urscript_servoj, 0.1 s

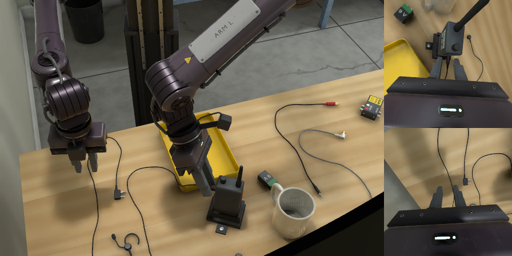R joints -5 2 -11 92 -18 -87 27, 412 -142 898, 0 0 -100, -2 100 0, 24. L joints 65 11 -116 73 -66 -43 53, 473 125 892, 35 34 -87, 92 -32 24, 26. Torso joints 945. Base. Camera 992 48 1668, -66 5 -75, 6 100 2
servoj([-0.0832, 0.0298, -0.1853, 1.6110, -0.3105, -1.5219, 0.4798]) # right
rq_move(199) # right
servoj([1.1394, 0.1962, -2.0191, 1.2812, -1.1455, -0.7448, 0.9190]) # left
rq_move(194) # left
set_torso([0.945])
set_base([0.000, 0.000, 0.0000])

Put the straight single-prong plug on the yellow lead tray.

servoj([1.1403, 0.1984, -2.0195, 1.2840, -1.1450, -0.7450, 0.9186]) # left
rq_move(255) # left
set_base([0.000, 0.000, -0.0002])
